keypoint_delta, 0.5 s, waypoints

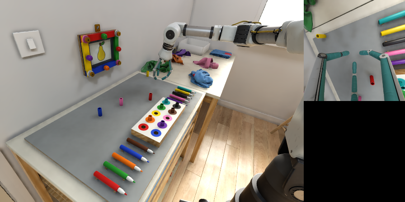R 86 434 939, -12 98 18, 22 20 -95, 40, tips 0 -26 200, 23 13 200, -23 14 200. Base. Camera 529, 5 56 83, 100 -9 0

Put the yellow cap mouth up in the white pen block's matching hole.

R447533648470459549457486566i500500500m500500500 B500500500
